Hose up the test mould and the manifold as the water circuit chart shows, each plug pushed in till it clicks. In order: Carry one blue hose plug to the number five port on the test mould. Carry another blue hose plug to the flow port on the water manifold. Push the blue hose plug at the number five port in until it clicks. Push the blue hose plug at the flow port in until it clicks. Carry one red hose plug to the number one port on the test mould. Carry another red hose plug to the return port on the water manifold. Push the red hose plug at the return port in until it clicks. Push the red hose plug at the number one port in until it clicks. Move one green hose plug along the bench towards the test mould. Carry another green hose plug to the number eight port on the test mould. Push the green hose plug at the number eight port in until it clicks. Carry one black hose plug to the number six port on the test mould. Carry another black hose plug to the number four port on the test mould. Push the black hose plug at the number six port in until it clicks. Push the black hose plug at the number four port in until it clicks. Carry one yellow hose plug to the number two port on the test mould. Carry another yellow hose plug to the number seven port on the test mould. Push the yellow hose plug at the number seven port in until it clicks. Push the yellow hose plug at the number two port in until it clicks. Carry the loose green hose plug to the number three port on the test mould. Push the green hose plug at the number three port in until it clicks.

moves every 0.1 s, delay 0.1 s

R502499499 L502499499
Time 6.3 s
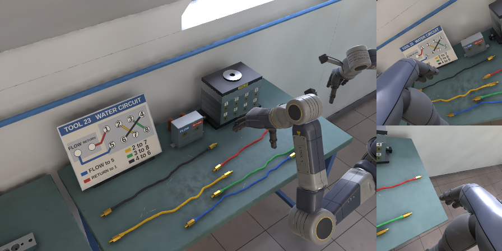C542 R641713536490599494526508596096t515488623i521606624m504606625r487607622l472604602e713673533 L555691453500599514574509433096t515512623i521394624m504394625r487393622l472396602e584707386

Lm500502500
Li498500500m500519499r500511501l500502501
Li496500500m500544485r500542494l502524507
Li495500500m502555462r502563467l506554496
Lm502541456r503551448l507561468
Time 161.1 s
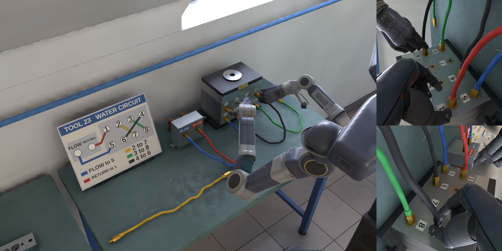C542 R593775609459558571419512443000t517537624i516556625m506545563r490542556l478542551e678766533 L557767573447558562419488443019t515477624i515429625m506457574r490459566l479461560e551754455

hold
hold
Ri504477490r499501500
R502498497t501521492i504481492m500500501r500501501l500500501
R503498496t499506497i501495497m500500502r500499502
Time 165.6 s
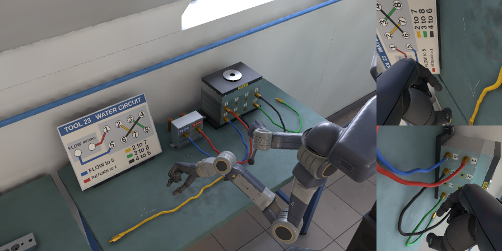C542 R586773538568557546437512577019t515523624i515571625m506543574r490540566l478539559e641759508 L487774467434558452551488415019t515477624i515429625m506457574r490459566l479461560e587773427

R501501494e495498487 L495499490
L500499498500499500500
hold
hold
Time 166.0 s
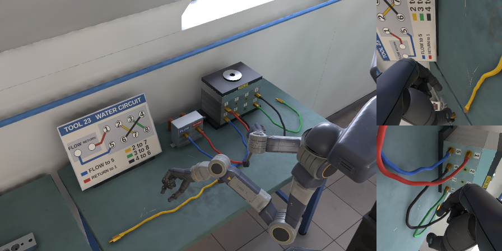C542 R585774535571557541443512581019t515523624i515571625m506543574r490540566l478539559e639758502 L483774461438558448557488419019t515477624i515429625m506457574r490459566l479461560e585772426

hold
R501499499
L502499500
R502499500
hold
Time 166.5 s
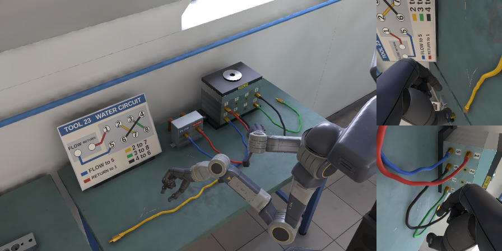C542 R585774535571557541443512581019t515523624i515571625m506543574r490540566l478539559e639758502 L483774462438558448557488419019t515477624i515429625m506457574r490459566l479461560e585772426

hold
L502499500
hold
B500503500
B500511500
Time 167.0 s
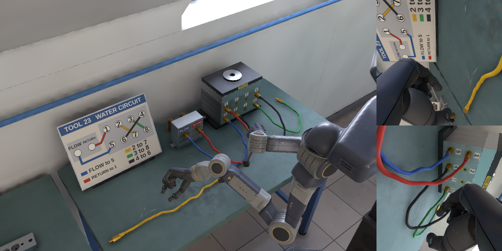C542 R585774535571557541443512581019t515523624i515571625m506543574r490540566l478539559e639758502 L484774462438558448557488419019t515477624i515429625m506457574r490459566l479461560e585773426

B501522500
B502533500
B502543500
B502549499
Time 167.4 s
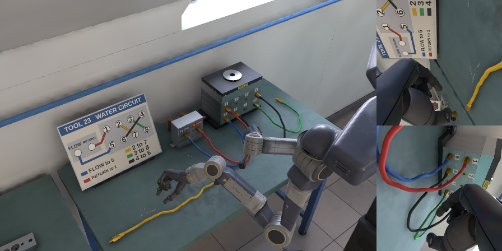C542 R579774531570558541443512581019t515523624i515571625m506543574r490540566l478539559e631758498 L477773458437557447557488419019t515477624i515429625m506457574r490459566l479461560e577772421

L499500498 B502553499
B502554500
B502552500
B502548500
